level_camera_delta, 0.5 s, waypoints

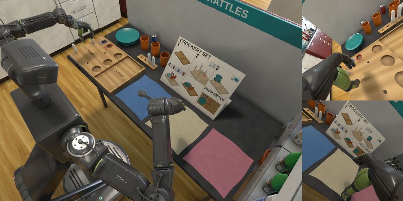R 83 752 446, -1 100 -1, 65 1 76, 96, tips 15 -12 123, 21 106 124, 4 106 125, -13 107 122, -28 104 102. L -414 787 1037, -1 100 -1, -68 -1 -73, 42, tips 15 -18 124, 24 -75 125, 6 -76 126, -10 -40 66, -22 -39 59. Base. Camera 1753, 0 82 57, 100 0 0

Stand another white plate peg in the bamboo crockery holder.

R501501500 L689499467501497499500t500500500i500500500m500499500r500500500l500500500
